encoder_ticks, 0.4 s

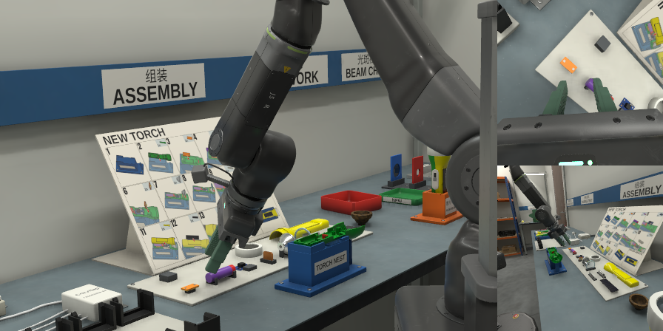R joints -62 44 102 32 2 107, 344 429 866, 23 48 -85, 93 15 34, 38. Torso joints 478. Base. Camera -919 222 1240, 98 11 -16, 10 -99 -4
1340,2548,3213,2415,2067,3260,38,478,0,0,2048

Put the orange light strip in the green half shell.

1340,2550,3206,2468,2063,3248,38,478,0,0,2048
